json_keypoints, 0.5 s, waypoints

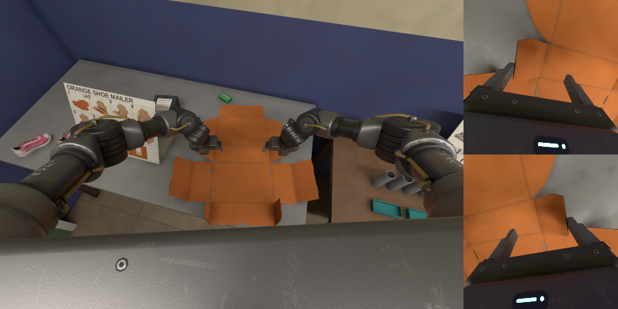R 552 -224 77, 27 8 -96, -7 -99 -10, 100. L 572 76 77, 25 -11 -96, -6 -99 10, 100. Base. Camera 115 -3 844, 49 -2 -87, -5 -100 0
{"right": {"points": [520.2, -233.4, 192.1, 556.5, -164.4, 82.8, 548.0, -283.8, 70.8]}, "left": {"points": [541.6, 89.9, 192.3, 568.1, 16.4, 83.1, 575.9, 136.0, 70.9]}, "base": [0.0, 0.0, 0.000]}

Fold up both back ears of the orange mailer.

{"right": {"points": [522.2, -193.2, 212.0, 558.9, -121.9, 116.0, 554.3, -187.7, 91.2]}, "left": {"points": [540.3, 49.8, 212.0, 565.9, -25.8, 115.8, 570.4, 39.8, 91.1]}}
